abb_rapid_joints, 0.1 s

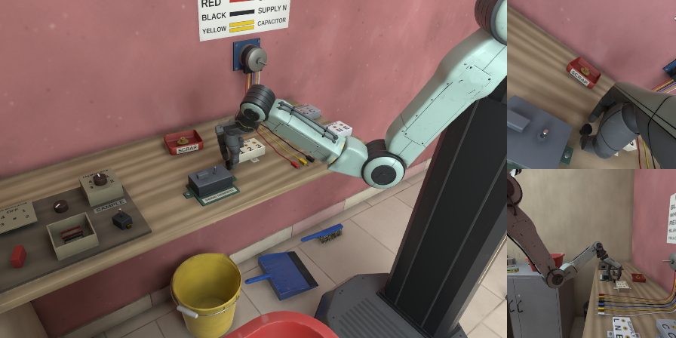R joints 44 18 101 -29 -94 44, 426 -460 35, 0 0 -100, -13 -99 0, 16, tips 19 32 148, 20 81 150, 8 52 90, -13 48 80. Torso joints 644. Base. Camera 913 327 651, -48 -66 -57, -82 57 3
MoveAbsJ [44.4,18.1,100.8,-28.8,-93.9,44.5], vmax, fine, tool0;
g_MoveTo 15.6;
Set_thumb [19.2,31.8,148.4];
Set_index [20.1,81.2,150.3];
Set_middle [8.1,51.9,89.7];
Set_ring [-13.3,48.3,79.7];
Set_torso [643.8];
Set_base [0.0,0.0,0.0];

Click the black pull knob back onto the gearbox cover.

MoveAbsJ [44.4,17.8,100.4,-28.7,-93.1,44.9], vmax, fine, tool0;
g_MoveTo 9.2;
Set_thumb [19.2,35.8,148.4];
Set_index [21.1,75.0,150.3];
Set_middle [8.0,52.0,90.0];
Set_ring [-13.3,48.1,79.2];
